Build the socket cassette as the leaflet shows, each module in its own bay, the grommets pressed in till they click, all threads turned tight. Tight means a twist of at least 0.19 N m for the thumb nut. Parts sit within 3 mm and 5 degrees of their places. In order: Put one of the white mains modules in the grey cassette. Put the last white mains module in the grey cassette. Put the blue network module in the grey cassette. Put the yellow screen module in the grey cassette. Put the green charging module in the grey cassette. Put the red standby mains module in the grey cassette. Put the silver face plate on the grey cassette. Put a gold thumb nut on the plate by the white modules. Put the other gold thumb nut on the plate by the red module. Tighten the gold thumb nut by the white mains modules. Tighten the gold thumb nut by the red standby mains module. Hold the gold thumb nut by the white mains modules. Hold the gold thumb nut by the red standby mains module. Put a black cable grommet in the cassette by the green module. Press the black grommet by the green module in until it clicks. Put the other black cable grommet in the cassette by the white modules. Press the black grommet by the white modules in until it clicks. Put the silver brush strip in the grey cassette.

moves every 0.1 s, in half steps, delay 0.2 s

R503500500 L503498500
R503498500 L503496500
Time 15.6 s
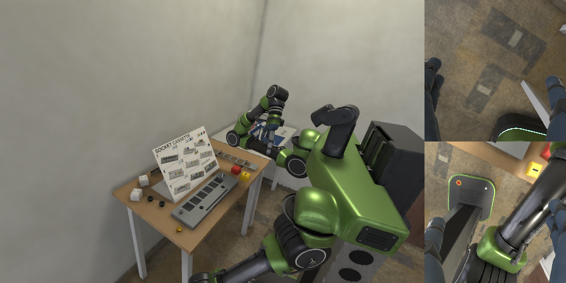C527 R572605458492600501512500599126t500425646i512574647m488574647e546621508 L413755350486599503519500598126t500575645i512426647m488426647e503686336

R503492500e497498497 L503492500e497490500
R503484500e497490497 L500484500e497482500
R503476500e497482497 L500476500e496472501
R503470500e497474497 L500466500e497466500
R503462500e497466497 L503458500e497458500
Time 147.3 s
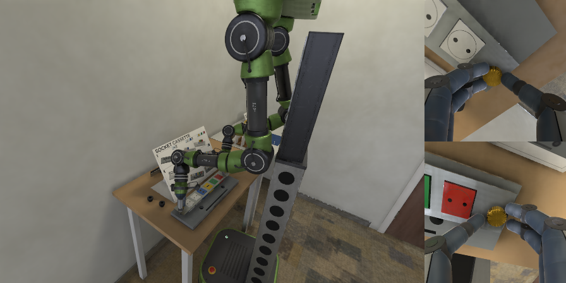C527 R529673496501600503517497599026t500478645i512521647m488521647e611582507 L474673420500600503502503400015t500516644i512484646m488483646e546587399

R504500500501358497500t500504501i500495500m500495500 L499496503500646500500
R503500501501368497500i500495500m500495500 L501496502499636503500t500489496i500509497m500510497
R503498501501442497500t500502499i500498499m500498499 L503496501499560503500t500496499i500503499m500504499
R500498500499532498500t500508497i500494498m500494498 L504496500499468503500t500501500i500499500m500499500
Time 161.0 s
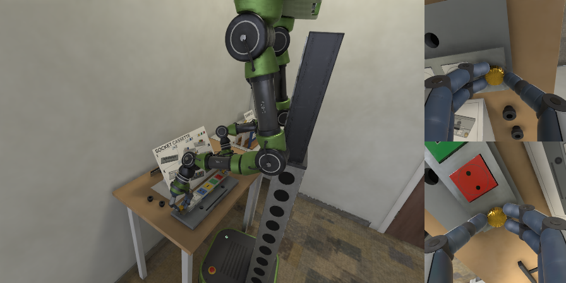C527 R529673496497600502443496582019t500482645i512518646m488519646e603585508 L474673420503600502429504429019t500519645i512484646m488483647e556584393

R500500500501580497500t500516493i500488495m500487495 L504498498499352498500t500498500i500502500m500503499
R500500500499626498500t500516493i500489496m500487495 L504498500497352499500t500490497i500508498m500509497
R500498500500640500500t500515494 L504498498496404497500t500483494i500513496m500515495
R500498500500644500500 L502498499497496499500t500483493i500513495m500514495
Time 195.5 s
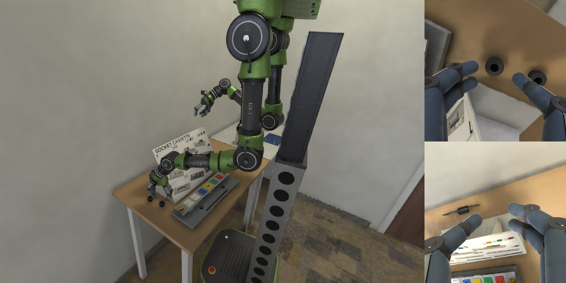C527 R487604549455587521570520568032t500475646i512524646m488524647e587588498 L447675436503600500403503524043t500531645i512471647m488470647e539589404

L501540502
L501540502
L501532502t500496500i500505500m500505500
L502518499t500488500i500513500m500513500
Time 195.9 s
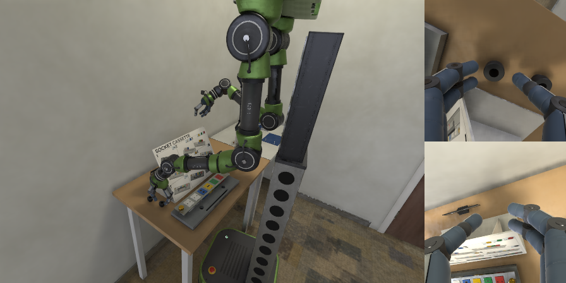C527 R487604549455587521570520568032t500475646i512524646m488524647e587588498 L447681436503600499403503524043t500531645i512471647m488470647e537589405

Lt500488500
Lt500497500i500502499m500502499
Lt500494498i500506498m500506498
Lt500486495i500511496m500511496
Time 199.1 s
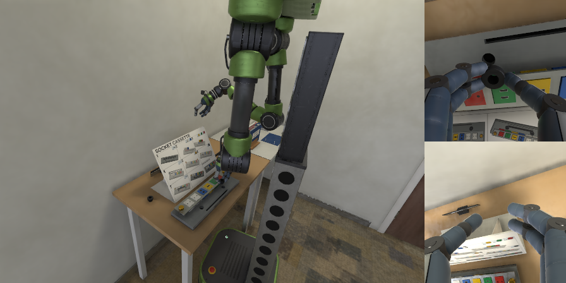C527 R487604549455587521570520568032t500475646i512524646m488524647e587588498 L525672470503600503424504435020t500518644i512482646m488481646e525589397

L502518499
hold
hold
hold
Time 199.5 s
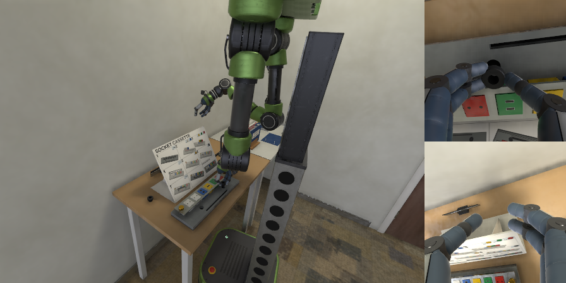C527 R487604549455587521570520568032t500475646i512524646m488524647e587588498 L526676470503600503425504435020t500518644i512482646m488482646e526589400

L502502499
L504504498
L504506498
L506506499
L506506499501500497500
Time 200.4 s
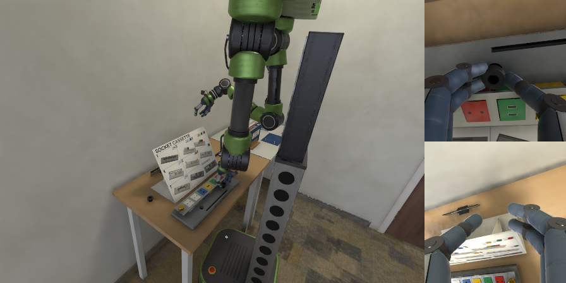C527 R487604549455587521570520568032t500475646i512524646m488524647e587588498 L527678470505600503425506435020t500518644i512482646m488482646e526589401

L502510499
L502510499
L500510500
L500512500
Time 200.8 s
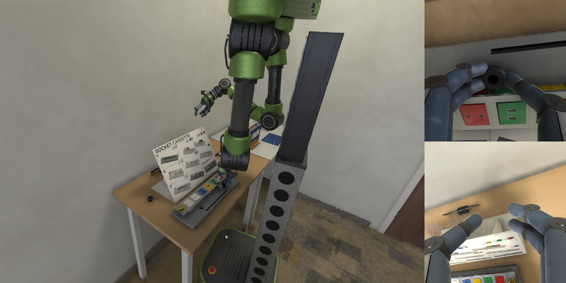C527 R487604549455587521570520568032t500475646i512524646m488524647e587588498 L527679470505600503425506435020t500518644i512482646m488482646e526589401

L501510497
L501498497
hold
hold
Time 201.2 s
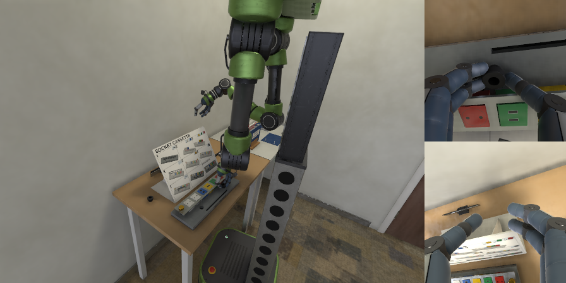C527 R487604549455587521570520568032t500475646i512524646m488524647e587588498 L527680471505600503425506435020t500519644i512483645m488482646e526589402

hold
hold
hold
Lt500488496i500511496m500511496
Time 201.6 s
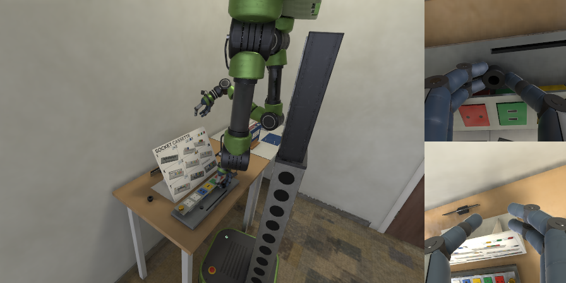C527 R487604549455587521570520568032t500475646i512524646m488524647e587588498 L527679470505600503425506435020t500519644i512483646m488482646e526589401

Lt500497499i500503499m500503499
Lt500501500i500499500m500499500
Lt500502500i500498500m500498500
Lt500503500i500497500m500497500
Lt500503500i500497500m500497500
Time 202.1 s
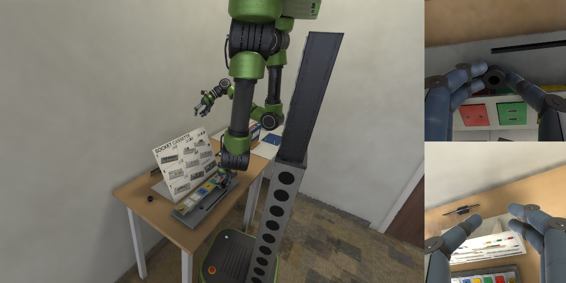C527 R487604549455587521570520568032t500475646i512524646m488524647e587588498 L527679470505600503425506435023t500521645i512481646m488481646e526589401

Li500497500m500497500
Li500497500m500497500
L502496499t500501500i500497500
L504484498t500502500
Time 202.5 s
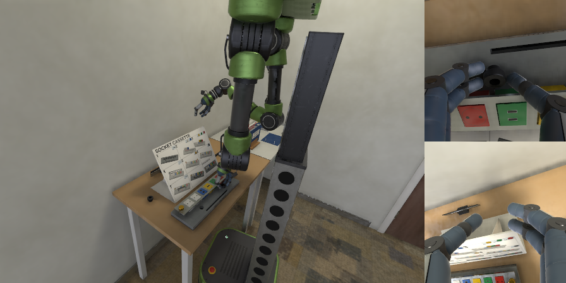C527 R487604549455587521570520568032t500475646i512524646m488524647e587588498 L527680470505600503425506435029t500524645i512478646m488477646e526589401

L508476503499500503500t500502501
L520478515498500505500
L531488523i500499501
L531500523497500504500m500499500
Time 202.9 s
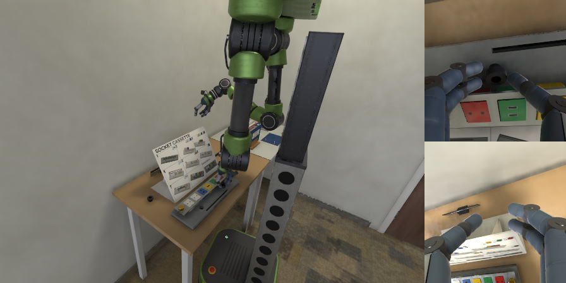C527 R487604549455587521570520568032t500475646i512524646m488524647e587588498 L528677470504600503425505435033t500526645i512476646m488476646e526589401

L521506517
L513508509
Lt500493499
L506506504502500499500t500490499
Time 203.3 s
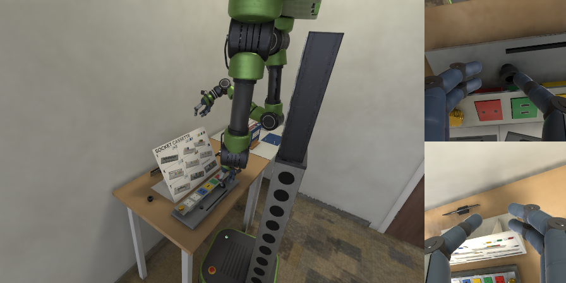C527 R487604549455587521570520568032t500475646i512524646m488524647e587588498 L532676474501600501425502434041t500533646i512475647m488475646e526590406

Lt500488498
Lt500487498
L504506503t500486498
L503508501t500485497
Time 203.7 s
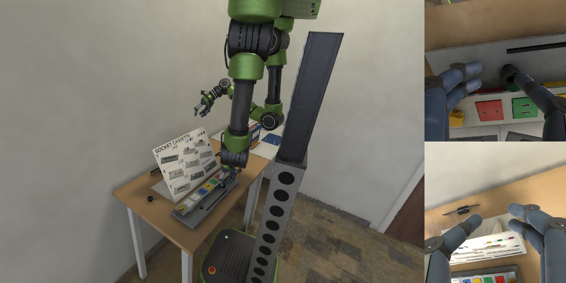C527 R487604549455587521570520568032t500475646i512524646m488524647e587588498 L532676474500600501425500434041t500533646i512475647m488475646e527590407

L503510501t500483497
L505514502t500483497
L506518504t500483497
L507522506t500483497
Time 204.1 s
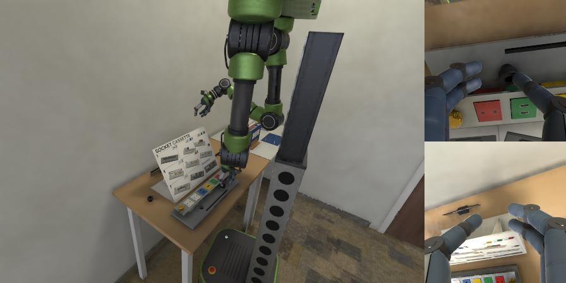C527 R487604549455587521570520568032t500475646i512524646m488524647e587588498 L531677473500600500425500434039t500531646i512475647m488475646e527590407

L508526507t500482497
L506522504t500491499
L504518503t500502501
L505518502t500504501
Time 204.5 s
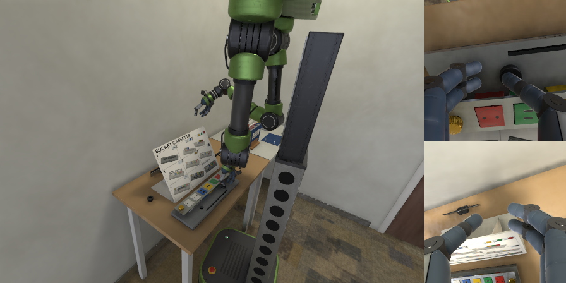C527 R487604549455587521570520568032t500475646i512524646m488524647e587588498 L532679474500600501425500434024t500516643i512475647m488475646e527590408

L505520502t500505502
L505520502t500506502
L504518500t500506503
Lt500507504
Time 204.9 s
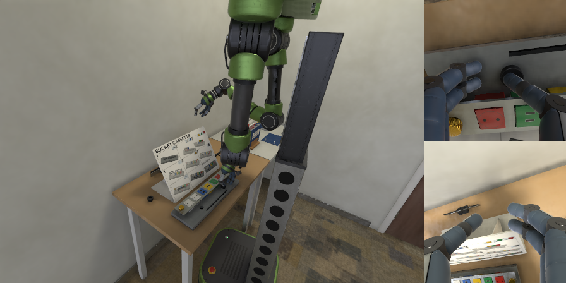C527 R487604549455587521570520568032t500475646i512524646m488524647e587588498 L532680474500600501425501434028t500520643i512475647m488475646e527590408

Lt500508504i500499500
Lt500508505
L501512497t500509505
L501492497500500500500t500510505
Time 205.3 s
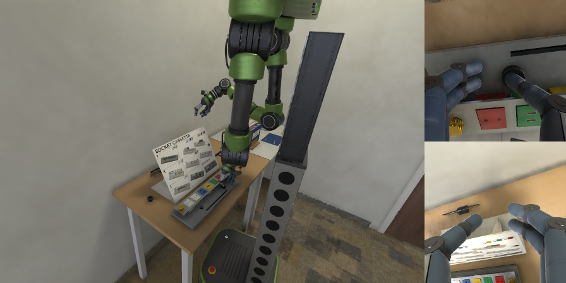C527 R487604549455587521570520568032t500475646i512524646m488524647e587588497 L532680475500600501425501434030t500522643i512475647m488475646e527590409

L495470494501498502500t500516504i500496500m500496500
L480448485501494502500t500517503
L458440471504490500500t500516501
L431448455506482499500t500504499m500498500
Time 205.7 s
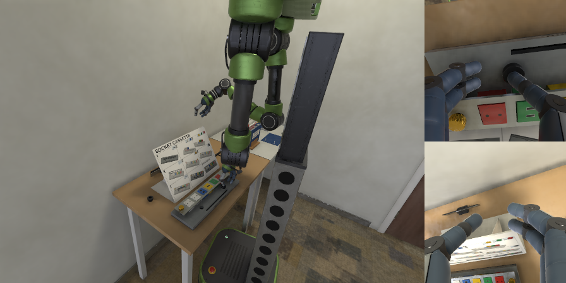C527 R487604549455587521570520568032t500475646i512524646m488524647e587588498 L532677475500600501425500434037t500527647i512473647m488473646e527590408

L411462442509472500500t500495498
L395474432509462500500t500492498
L391480427509454500500
L390484425509446500500
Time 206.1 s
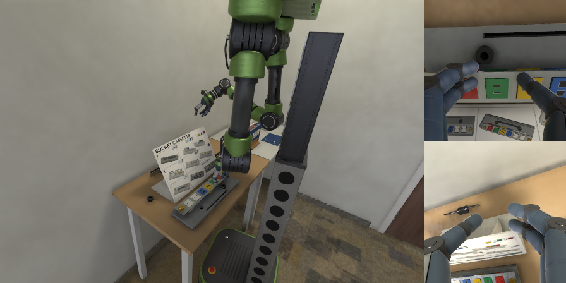C527 R487604549455587521570520568032t500475646i512524646m488524647e587588498 L520669467500600505433503426047t500535647i512471647m488471646e526589397

L391486423508440503500
L391490423506432504500
L390492421506426504500
L389494424506422504500
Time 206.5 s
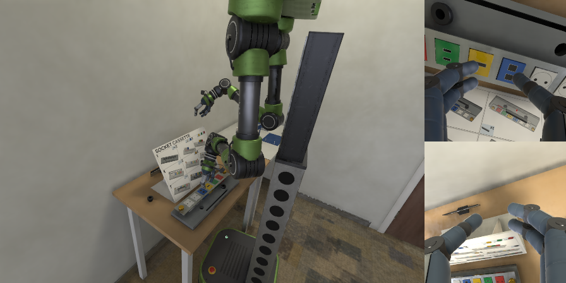C527 R487604549455587521570520568032t500475646i512524646m488524647e587588498 L501666455498600510460508409043t500531646i512471647m488471646e533587387

L388496424505420502500
L385500428504418503500
L384504431503418501500
L383506433503420501500
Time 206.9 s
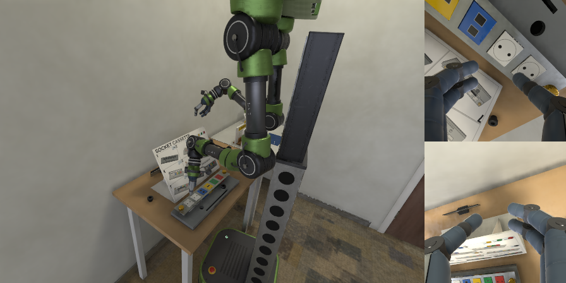C527 R487604549455587521570520568032t500475646i512524646m488524647e587588498 L482665442493599512504512401043t500531646i512471647m488471646e542587391

L380508437503422501500
L378510442503422501500
L376512447502422499500
L376514456504422498500
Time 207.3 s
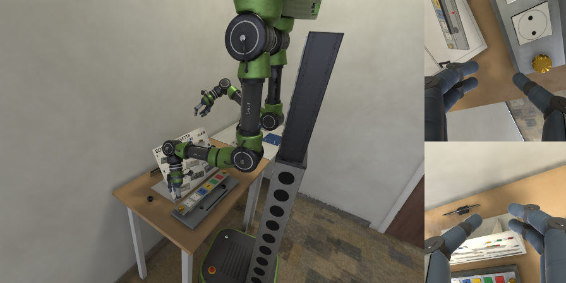C527 R487604549455587521570520568032t500475646i512524646m488524647e587588498 L462666431488599510548514413043t500531646i512471647m488471646e537589403

L377518467503422496500
L385520485504422494500
L398520508502422490500
L425520537501420488500
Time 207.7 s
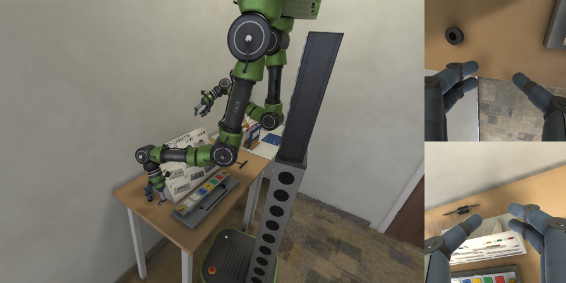C527 R487604549455587521570520568032t500475646i512524646m488524647e587588498 L440669425486599506582515445043t500531646i512471647m488471646e518589411

L454518561500422487500
L488516583499428487500
L510512588499440487500
L525508577499456489500
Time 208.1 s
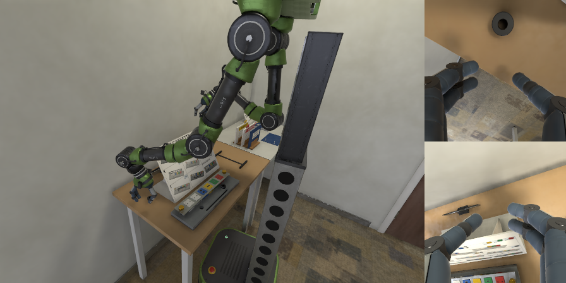C527 R487604549455587521570520568032t500475646i512524646m488524647e587588497 L428673431492600501599508488043t500531646i512471647m488471646e495584415

L523504553501472493500
L515502528
L508500512502494499500
hold
